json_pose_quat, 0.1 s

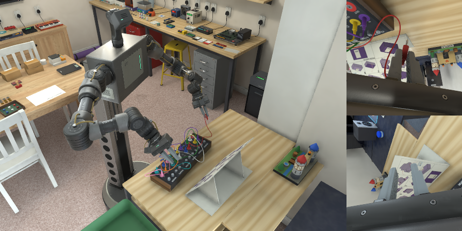R 573 -400 1185, 70 0 -71, -67 -34 -66, 25. L 531 213 987, 58 -38 -72, 72 66 23, 10. Base. Camera 938 -1172 2115, -34 71 -62, 91 42 -2
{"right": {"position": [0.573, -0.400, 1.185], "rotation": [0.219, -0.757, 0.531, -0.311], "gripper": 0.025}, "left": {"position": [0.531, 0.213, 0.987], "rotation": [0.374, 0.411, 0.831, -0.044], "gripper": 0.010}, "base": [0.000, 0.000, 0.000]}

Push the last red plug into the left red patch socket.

{"left": {"position": [0.500, 0.190, 0.965], "rotation": [0.353, 0.348, 0.858, -0.135], "gripper": 0.000}}
